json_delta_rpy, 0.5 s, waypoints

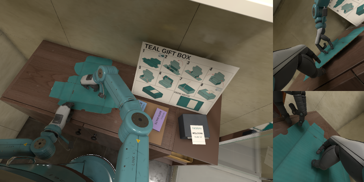R 522 74 16, 1 -1 -100, 3 100 -1, 13, tips 15 27 124, 15 67 125, 7 43 74. L 383 112 32, 54 7 -84, -83 -12 -54, 13, tips 15 -28 125, 15 -67 125, 6 -43 74. Base. Camera 211 -199 797, 43 5 -90, 28 -96 8

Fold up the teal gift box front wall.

{"right": {"position": {"x": -4.7, "y": -5.2, "z": -13.2}, "rotation": {"roll": -1.4, "pitch": 0.6, "yaw": 0.4}, "grip": 0.12, "thumb": {"thumb_x": 0.0, "thumb_y": 0.0, "thumb_z": 1.0}, "index": {"index_x": 0.9, "index_y": -2.1, "index_z": 1.3}, "middle": {"middle_x": -0.1, "middle_y": 0.0, "middle_z": -0.4}}, "left": {"position": {"x": 23.3, "y": 2.3, "z": 2.8}, "rotation": {"roll": 0.0, "pitch": -0.1, "yaw": 0.4}, "thumb": {"thumb_x": -0.1, "thumb_y": -0.8, "thumb_z": -0.5}, "index": {"index_x": 0.0, "index_y": -0.1, "index_z": 0.0}, "middle": {"middle_x": 0.0, "middle_y": 0.0, "middle_z": -0.4}}, "base": {"forward": 0.3, "left": 0.0, "turn_left": 0.0}}
